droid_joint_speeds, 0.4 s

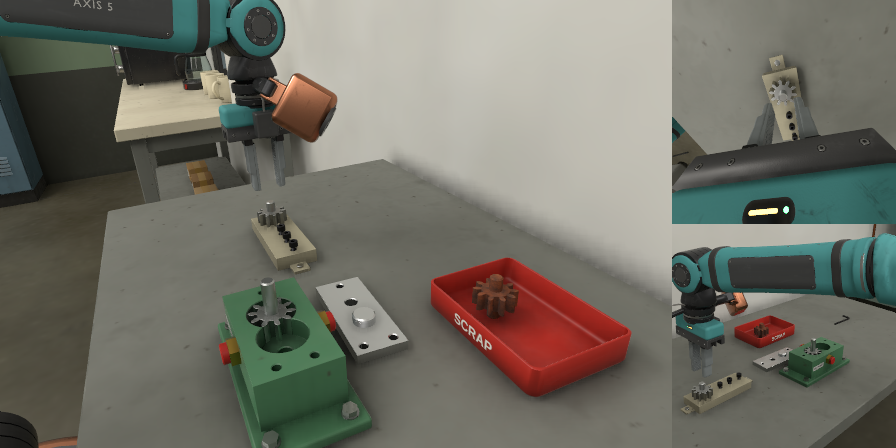R joints -1 -11 111 0 80 101, 545 10 93, 0 0 -100, 98 -18 0, 28. Camera 279 -635 323, 47 78 -42, 84 -54 -7

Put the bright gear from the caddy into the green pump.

[0.00, 0.01, 0.03, 0.00, -0.04, -0.11, 0.74]
